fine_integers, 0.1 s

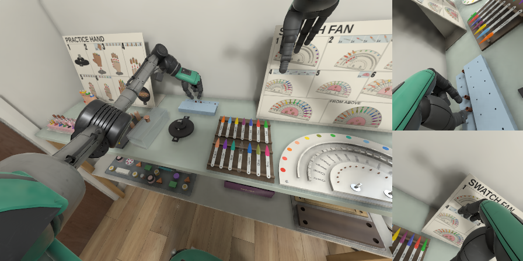R 602 4 257, 0 0 -100, 100 0 0, 96, tips 15 -12 123, 21 106 124, 4 106 125, -13 107 122, -28 104 102. L 686 304 43, 15 -3 -99, -28 96 -8, 5, tips 15 -32 124, 16 -61 125, 6 -43 74, -10 -40 66, -21 -39 60. Camera 181 37 404, 61 35 -71, 40 -91 -10
60189,396,25660,-22209,-22211,10,9600,1496,-1202,12307,2110,10563,12424,395,10632,12533,-1254,10667,12163,-2815,10435,10223,68627,30385,4260,-4382,29607,-830,478,1465,-3240,12433,1576,-6110,12534,608,-4327,7392,-1017,-4011,6575,-2112,-3889,5970

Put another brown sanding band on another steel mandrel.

60182,396,25665,-22226,-22196,8,9600,1492,-1200,12307,2113,10562,12425,393,10631,12533,-1256,10666,12164,-2816,10434,10224,68657,30394,3707,-4386,29608,-831,505,1473,-3260,12435,1535,-6074,12536,604,-4313,7385,-1021,-4002,6570,-2073,-3889,5970
